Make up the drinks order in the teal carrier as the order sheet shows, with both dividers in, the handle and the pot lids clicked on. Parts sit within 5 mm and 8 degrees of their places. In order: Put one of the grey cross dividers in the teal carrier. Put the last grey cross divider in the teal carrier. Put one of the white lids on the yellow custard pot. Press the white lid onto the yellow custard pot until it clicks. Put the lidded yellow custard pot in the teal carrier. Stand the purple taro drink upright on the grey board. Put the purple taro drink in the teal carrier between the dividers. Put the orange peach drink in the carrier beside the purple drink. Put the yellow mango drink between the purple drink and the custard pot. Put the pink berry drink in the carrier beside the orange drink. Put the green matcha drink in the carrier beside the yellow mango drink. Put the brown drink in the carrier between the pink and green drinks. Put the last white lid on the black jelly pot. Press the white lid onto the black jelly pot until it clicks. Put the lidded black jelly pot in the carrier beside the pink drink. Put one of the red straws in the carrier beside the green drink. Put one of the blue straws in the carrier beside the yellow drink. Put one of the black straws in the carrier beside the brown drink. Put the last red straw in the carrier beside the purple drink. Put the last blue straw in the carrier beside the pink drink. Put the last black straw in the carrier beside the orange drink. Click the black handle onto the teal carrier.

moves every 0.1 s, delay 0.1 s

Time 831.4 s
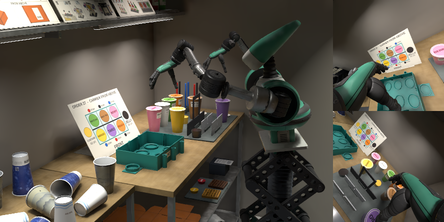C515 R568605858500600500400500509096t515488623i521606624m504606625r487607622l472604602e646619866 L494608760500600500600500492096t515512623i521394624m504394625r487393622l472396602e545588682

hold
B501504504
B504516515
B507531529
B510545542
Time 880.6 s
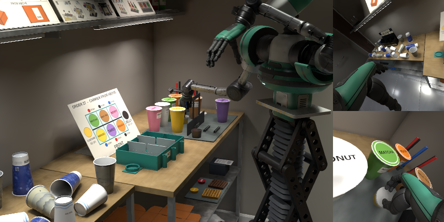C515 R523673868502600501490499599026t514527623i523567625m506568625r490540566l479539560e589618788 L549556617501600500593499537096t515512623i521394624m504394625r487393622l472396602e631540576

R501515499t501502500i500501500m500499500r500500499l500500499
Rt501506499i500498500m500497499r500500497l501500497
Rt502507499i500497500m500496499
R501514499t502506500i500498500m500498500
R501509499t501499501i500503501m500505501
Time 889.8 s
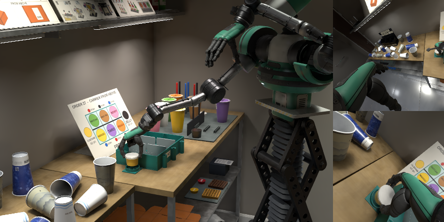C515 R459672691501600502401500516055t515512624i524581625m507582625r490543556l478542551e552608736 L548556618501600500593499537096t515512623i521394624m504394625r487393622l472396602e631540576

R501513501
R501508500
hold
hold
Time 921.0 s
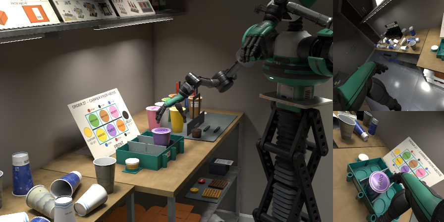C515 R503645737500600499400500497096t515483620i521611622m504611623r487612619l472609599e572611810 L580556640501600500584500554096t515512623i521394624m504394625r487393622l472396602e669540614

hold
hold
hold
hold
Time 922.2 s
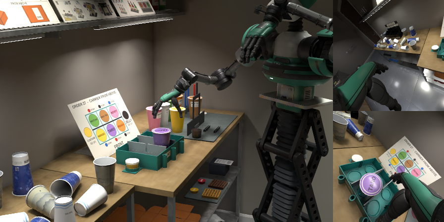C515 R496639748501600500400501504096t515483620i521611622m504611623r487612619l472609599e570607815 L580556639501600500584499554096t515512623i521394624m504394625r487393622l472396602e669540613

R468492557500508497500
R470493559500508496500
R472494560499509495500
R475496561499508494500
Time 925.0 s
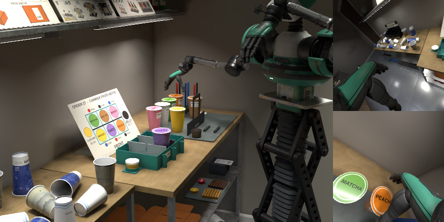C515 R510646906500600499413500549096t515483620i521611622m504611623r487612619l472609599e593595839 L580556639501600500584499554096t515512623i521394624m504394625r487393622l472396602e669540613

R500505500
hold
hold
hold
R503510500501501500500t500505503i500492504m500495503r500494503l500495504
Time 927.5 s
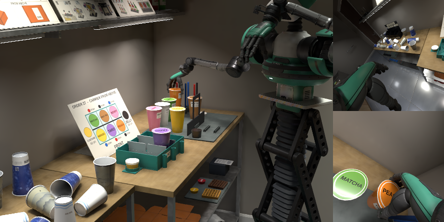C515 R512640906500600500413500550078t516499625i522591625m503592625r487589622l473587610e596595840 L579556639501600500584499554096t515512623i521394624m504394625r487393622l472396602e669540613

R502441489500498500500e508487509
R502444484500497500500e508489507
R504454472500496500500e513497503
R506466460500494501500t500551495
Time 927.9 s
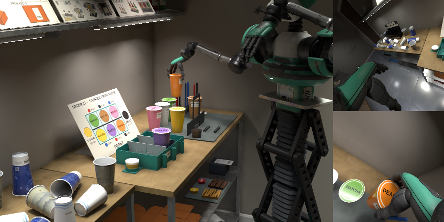C515 R513620902500600500412500548078t516499625i522591625m503592625r487589622l473587610e599591842 L579556639501600500584499554096t515512623i521394624m504394625r487393622l472396602e669540613

R508483450500493501500
R508495445500493502500
R507501442500493502500
R506502442500493502500
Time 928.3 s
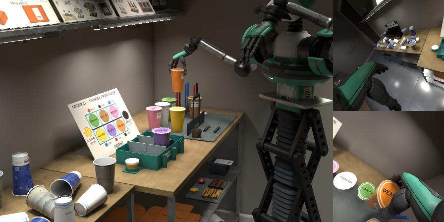C515 R516612880497600502408497539078t515499625i522591625m503592625r487589622l473587610e610599838 L580556639501600500584499554096t515512623i521394624m504394625r487393622l472396602e669540613

R505502442500493503500
R504502441500493503500e519514487
R503501441500493503500e516511489
R502501441500493503500
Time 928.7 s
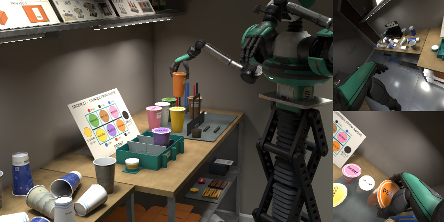C515 R517613860493600502405493531078t515499625i522591625m503592625r487589622l473587610e616605834 L579556639501600500584499554096t515512623i521394624m504394625r487393622l472396602e669540613

R501502442500494502500
R499502442500495501500
R498502443500495501500
R497502443499495500500
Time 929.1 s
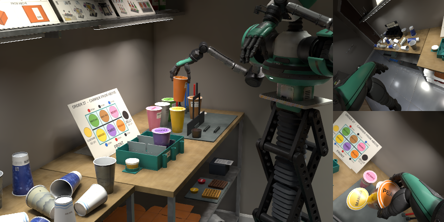C515 R517615836490599503403490524078t515499625i522591625m503592625r487589622l473587610e620609830 L580556639501600500584499554096t515512623i521394624m504394625r487393622l472396602e669540613

R496502443499495499500
R495502443499495499500t499551496m502480498
R494504444499496498500
R493505445499496497500e472497505
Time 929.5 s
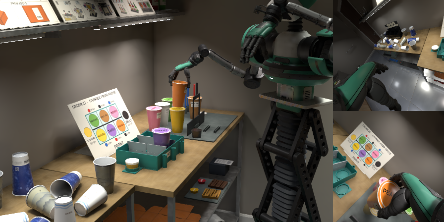C515 R515617812491600502402490517078t515499625i522591625m503593625r487589622l473587610e615610829 L579556639501600500584499554096t515512623i521394624m504394625r487393622l472396602e669540613

R492506445499497497500
R491508446500497497500
R490510446500497497500t503551496r501494500
R489512447499497497500
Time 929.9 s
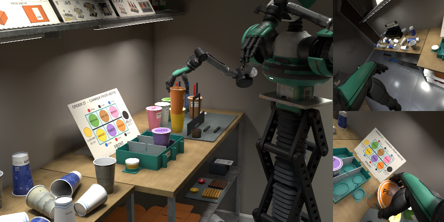C515 R511621786495600501401495512079t513498625i522591625m504593626r487589622l473587610e597608829 L579556639501600500584499554096t515512623i521394624m504394625r487393622l472396602e669540613

R488514448499498497500
R488518450499499498500
R487523453499499499500
R488529457499499499500
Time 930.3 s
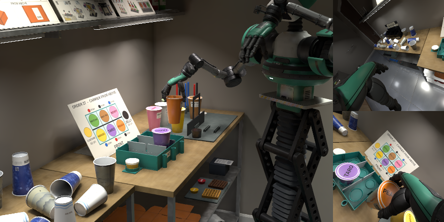C515 R506629764499600501400499510079t513498625i522591625m504593626r488589622l473587610e582608823 L579556639501600500584499554096t515512623i521394624m504394625r487393622l472396602e669540613

R490535466t504551496i497470497
R493539475499499500500
R497534486
R500526495
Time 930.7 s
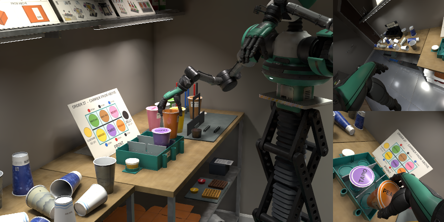C515 R502642752500600501400500508079t515498625i521591625m504593626r488589622l473587610e579612816 L579556639501600500584499554096t515512623i521394624m504394625r487393622l472396602e669540613

R501514500
R501505500
hold
hold
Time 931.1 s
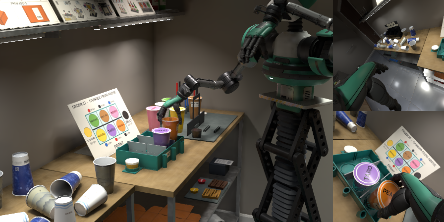C515 R502650751500600500400500508079t515498625i521591625m504592626r487589622l473587610e581614815 L579556639501600500584499554096t515512623i521394624m504394625r487393622l472396602e669540613

R500498500
hold
hold
hold
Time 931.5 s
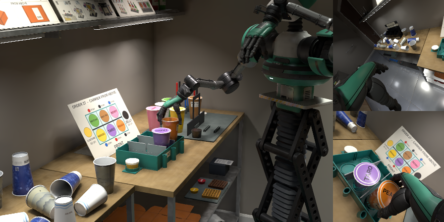C515 R502650751500600500400500508079t515498625i521591625m504592626r487589622l473587610e581614815 L579556639501600500584499554096t515512623i521394624m504394625r487393622l472396602e669540613

R500502502
R499507504
R499510503501500500500
R499511502
R500510500
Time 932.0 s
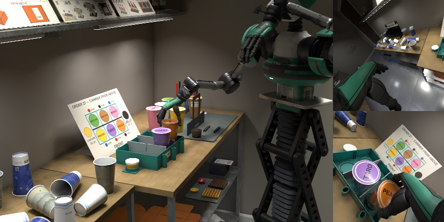C515 R501653752500600500400500508079t515498625i521591625m504592626r487589622l473587610e581614815 L579556639501600500584499554096t515512623i521394624m504394625r487393622l472396602e669540613

R501509500
R501505500t501550496
hold
hold
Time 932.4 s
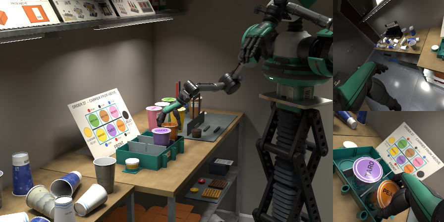C515 R501657752500600500400500508079t516498625i521591625m504592626r487589622l473587610e582615815 L579556639501600500584499554096t515512623i521394624m504394625r487393622l472396602e669540613

hold
Rt500538499i499477499m501485498r500496500
R500499500t500513502i499492501m501495500r500499500l500501500
R500498500t500499500i500501500m500501500r500501500
R500496500t500499500m500501500r500501500l500501500
R500488501t499500500i500501500m500502500r500502500l500502499
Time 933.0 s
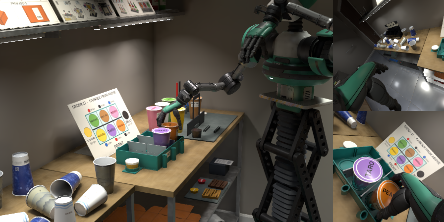C515 R501657752500600501400500508084t516495625i522593625m504594626r487590622l473588610e582615814 L580556639501600500584499554096t515512623i521394624m504394625r487393622l472396602e669540613

R500477501t499500500i500501500m500502500r500503500l500502499
R500463502t500497499i499506500m500507500r500507500l500507497e490491505
R498453507t500489495i499514498m500513499r500517499l499517492e487488507
R493460524500500498500t500486494i499515496m500514497r500518497l498520490
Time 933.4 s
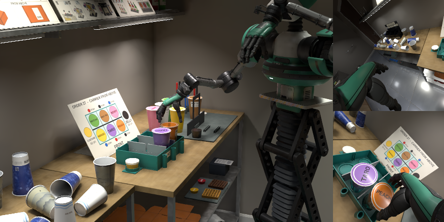C515 R501645753500600500400500508092t516492624i521599625m504600626r487596622l474590609e580613816 L580556639501600500584499554096t515512623i521394624m504394625r487393622l472396602e669540613

R487473542499500495500t499491496i500509497
R487486555499500492500t499498500l499508495
R489493559499500490500l500503498
R494497560499500491500t500502501
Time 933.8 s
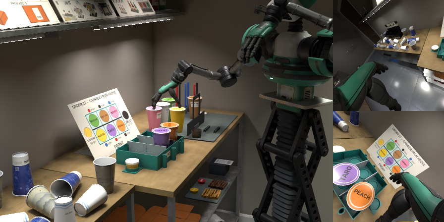C515 R497635774510599499401510508096t515482620i521611621m504612623r487612619l473604602e580606825 L580556639501600500584499554096t515512623i521394624m504394625r487393622l472396602e669540613

R500499559500500494500
R507501558500500499500
R513503557501500503500
R519504556501500507500l499503498
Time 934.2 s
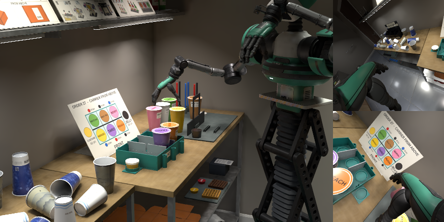C515 R499635798513599498401513508096t515483621i521611621m504612623r487612619l473604602e592605831 L579556639501600500584499554096t515512623i521394624m504394625r487393622l472396602e669540613

R523506554501500510500
R525509548501500509500
R524512540501501506500
R518514528501501503500
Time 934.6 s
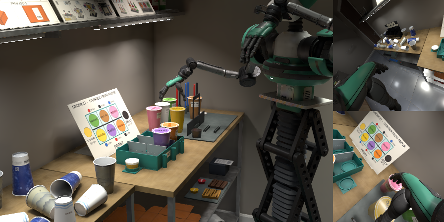C515 R507638817502600499400502508096t515483621i521611621m504612623r487612619l473604602e609608831 L580556639501600500584499554096t515512623i521394624m504394625r487393622l472396602e669540613

R512516518501500501500
R506518509
R502517503500500500500
R500511500
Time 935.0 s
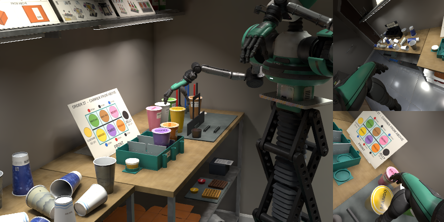C515 R512646824500600500400500508096t515483621i521611621m504612623r487612619l473604602e619610829 L580556639501600500584499554096t515512623i521394624m504394625r487393622l472396602e669540613

R500505500
hold
hold
hold
R501510500t500506502i500493503m500493502r500494502l499495503
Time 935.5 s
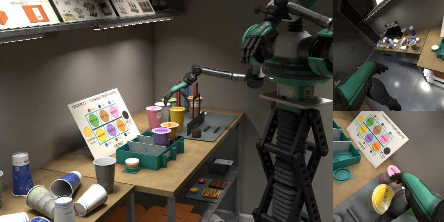C515 R512647824500600499400500508096t515483621i521611621m504612623r487612619l473604602e619610828 L580556639501600500584499554096t515512623i521394624m504394625r487393622l472396602e669540613

R502519501t500511504i500488504m500488502r500488502l499490505
R502523502t500511503i500488503m500488502r500489502l500490505e505502497
R501520501m500490501r500490501l500491504e503501498
R501513500t500504500i500491500m500489500r500489500l500492502
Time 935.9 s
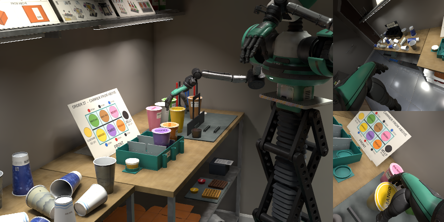C515 R512654824500600499400500508093t515492624i521600625m504601625r487601621l472595607e621611827 L580556639501600500584499554096t515512623i521394624m504394625r487393622l472396602e669540613

Ri500496500m500488500r500488500l500496501
Rt500511502i500496501m500499500r500496500l500503499
Rt501533501i500488502m501496500
Rt503551495i499477501m501490500
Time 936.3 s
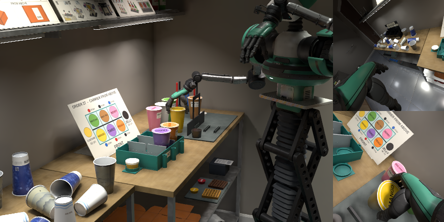C515 R513657824500600500400500508083t515497624i521595625m503594625r487590622l472591609e621611827 L580556639501600500584499554096t515512623i521394624m504394625r487393622l472396602e669540613

Rt503554491i499471500m501485499r501493500
Rt503549492i498470500m501484499r501490500
Rm501483499
Rt502548492r501490500
Rr501492500
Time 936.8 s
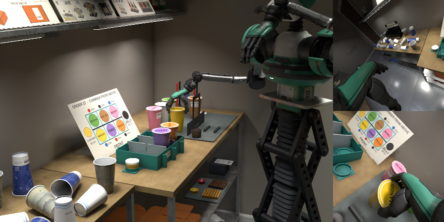C515 R513657824500600500400500508077t516503625i522595625m504595626r487590622l472592608e621611827 L580556639501600500584499554096t515512623i521394624m504394625r487393622l472396602e669540613

R499500500
R497492498
R492482494
R480472483500500501500
R472467472
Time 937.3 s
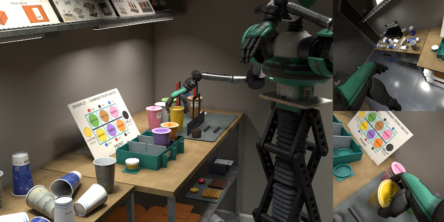C515 R511653823500600499400500508077t516503625i522595625m503595626r487590622l472592608e617611828 L579556639501600500584499554096t515512623i521394624m504394625r487393622l472396602e669540613

R467468464501500502500
R467472461501500503500
R468476459500500504500
R470477458500500504500
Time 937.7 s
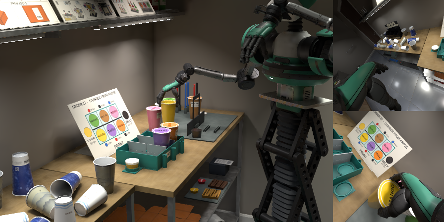C515 R497641808498600500400498508077t516503625i522595625m503595626r486590622l472592608e600611827 L579556639501600500584499554096t515512623i521394624m504394625r487393622l472396602e669540613

R472477457500500504500t500548492m501483498r502491500
R474478455500500504500
R477478452500500504500
R480478451500500503500
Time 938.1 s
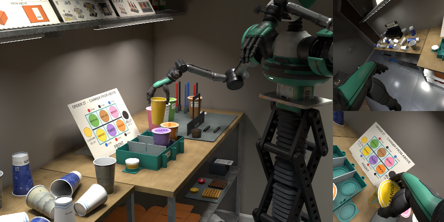C515 R486634792493600500401493508077t516503625i522595625m503595626r487590622l472592608e588611823 L579556639501600500584499554096t515512623i521394624m504394625r487393622l472396602e669540613

R482479450500500502500
R485480449
R488480448
R490480448500500500500
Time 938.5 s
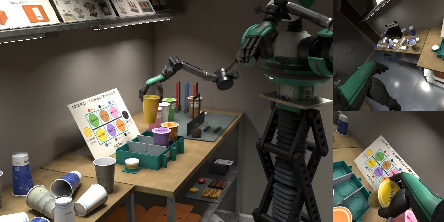C515 R478626770491600500401491508077t516503625i522595625m503595626r487590622l472592608e573609814 L579556639501600500584499554096t515512623i521394624m504394625r487393622l472396602e669540613

R493480447500500499500
R496480446499500497500
R500482445499499497500
R502486445499499497500
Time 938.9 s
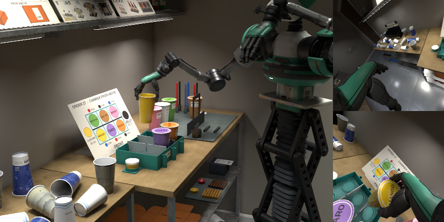C515 R474619748493600500401493509077t516503625i522595625m503595626r487590622l472592608e560607799 L579556639501600500584499554096t515512623i521394624m504394625r487393622l472396602e669540613

R505492445500500497500
R508499445500500497500
R510510448499500498500
R511521453499500498500
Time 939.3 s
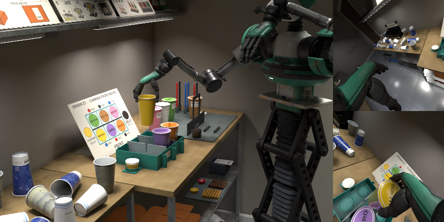C515 R476616725498600500400498508077t516503625i522595625m503595626r487590622l472592608e554605781 L579556639501600500584499554096t515512623i521394624m504394625r487393622l472396602e669540613

R510534462
R509544472
R506550484e511512496
R504550492e510511501
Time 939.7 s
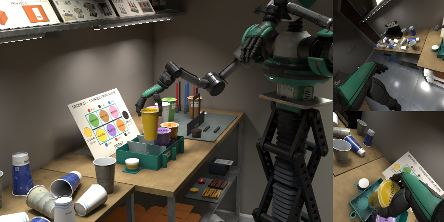C515 R480633707500600500400500508077t516503625i522595625m503595626r487590622l472592608e557608770 L579556639501600500584499554096t515512623i521394624m504394625r487393622l472396602e669540613

R502540498
R501528500t499548491i497471499m502483498r503491499
R500514501
R501505501
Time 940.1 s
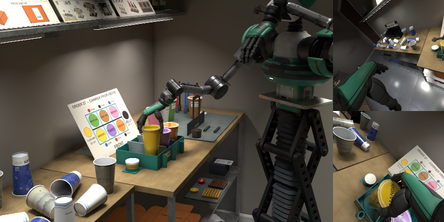C515 R481647706500600500400500508077t515503625i522594625m504595626r487591622l472592608e560611770 L579556639501600500584499554096t515512623i521394624m504394625r487393622l472396602e669540613

hold
hold
Rt502548492i497473500r502490500
hold
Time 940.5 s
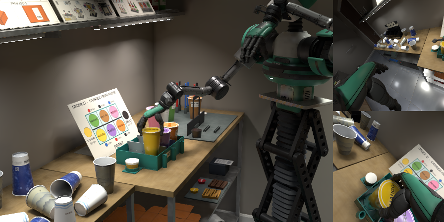C515 R481649706500600499400500508077t514503624i522593625m504595626r488591622l472592608e560611770 L579556639501600500584499554096t515512623i521394624m504394625r487393622l472396602e669540613

hold
R500503499
R501508499
R501511499
R501511500
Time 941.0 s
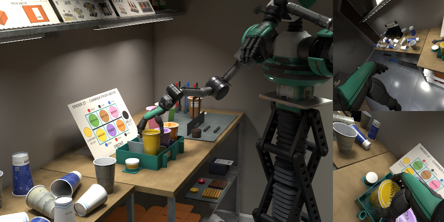C515 R481653706500600499400500508077t514503624i521594625m504595626r488591622l472592608e561612770 L579556639501600500584499554096t515512623i521394624m504394625r487393622l472396602e669540613

R501510500t503549492i497472500
R501509500
hold
R501500500
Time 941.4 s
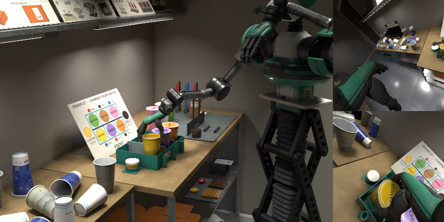C515 R481657705500600499400500508077t516503624i521594625m504594626r488590622l472592608e562612769 L579556639501600500584499554096t515512623i521394624m504394625r487393622l472396602e669540613

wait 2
R500499500t500525499i498486501m501492499r501495500
R500498500t500499500i500500501m500499500r500500501
R500497500i500501500m500501500r500501500l500501500
R501494500t500500501i500501500m500502500r500502500l500502499
R501486501t500500501m500502500r500502500l500502499
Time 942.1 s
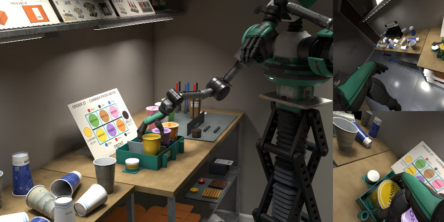C515 R481657705500600500400500508082t516499624i521597625m504595626r488591622l472593608e561612769 L579556639501600500584499554096t515512623i521394624m504394625r487393622l472396602e669540613

R501476502i500501500m500503500r500503500l500503499
R500463506t499493499i500506500m500509500r500508499l499510495
R500454513t499487497i500512497m500515497r500516498l500513494
R499463532500500498500t500486496i500511496m500513496r500516497l500513492
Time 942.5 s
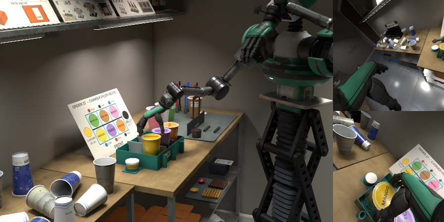C515 R481647706500600499400500508090t516496625i521600625m504601626r487596622l472595607e560611770 L580556639501600500584499554096t515512623i521394624m504394625r487393622l472396602e669540613

R499477551500500496500m500505497e497498537
R498488562500500494500t500497498l499506496
R498493564500500492500m500499500
R498497564500500491500l499502498
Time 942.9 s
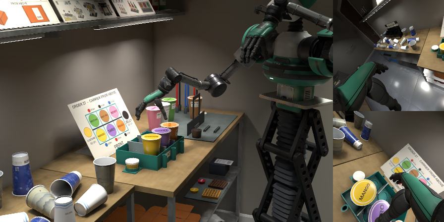C515 R481636724504600499400504508096t516483621i521611621m504612622r487612619l473605601e559610784 L580556639501600500584499554096t515512623i521394624m504394625r487393622l472396602e669540613

R498497563500500491500l499503498
R498498563499500492500l499503498
R498499563499500493500
R499500563
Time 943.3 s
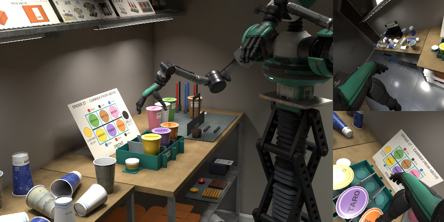C515 R480635754517599497402517508096t515483620i521611621m504612622r487612619l472606601e563608803 L580556639501600500584499554096t515512623i521394624m504394625r487393622l472396602e669540613

R499500563l500503498
R500500562501500502500
R500501562501500505500
R500502562501500507500
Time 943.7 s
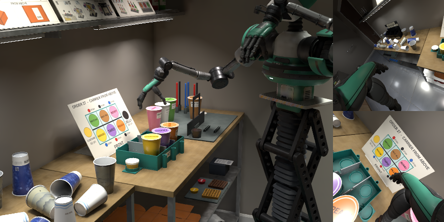C515 R480635777518598497402518508096t515483620i521611621m504612622r487612619l472608599e568606814 L579556639501600500584499554096t515512623i521394624m504394625r487393622l472396602e669540613

R500502562501500508500
R500504562501500509500
R501506561501500508500
R500509557501500506500
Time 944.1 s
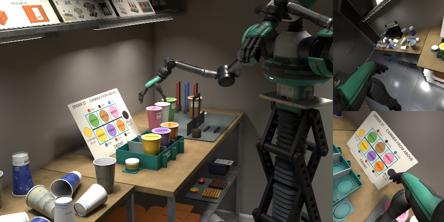C515 R479636807505600498400505508096t515483620i521611621m504612622r487612619l472609599e583607825 L580556639501600500584499554096t515512623i521394624m504394625r487393622l472396602e669540613

R500511549501501504500
R500513537501501502500
R500514525501500501500
R499516513
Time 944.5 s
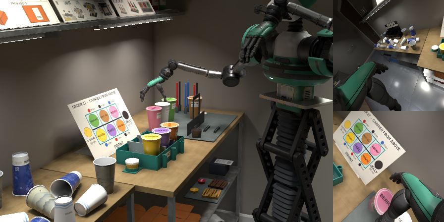C515 R479641826500600499400501508096t515483620i521611621m504612622r487612619l472609599e586607827 L580556639501600500584499554096t515512623i521394624m504394625r487393622l472396602e669540613

R500517505
R500512501
R500505500
hold
